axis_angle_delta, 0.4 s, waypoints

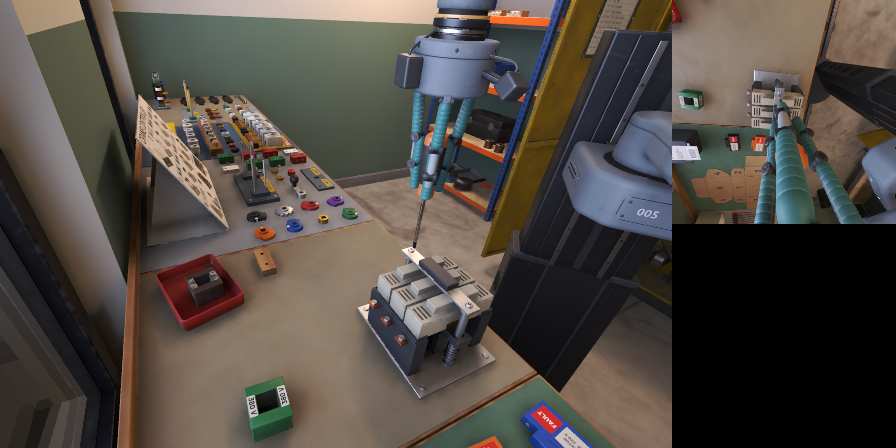R 247 -335 1127, -2 0 -100, -98 -17 2, 28. Base. Camera 732 -283 1345, -78 -32 -54, -41 91 4

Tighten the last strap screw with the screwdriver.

position: -0.1 -0.1 0.0; rotation: 0.00 0.00 1.00 56.0; gripper: 1.9
base: 0.0 0.0 0.0
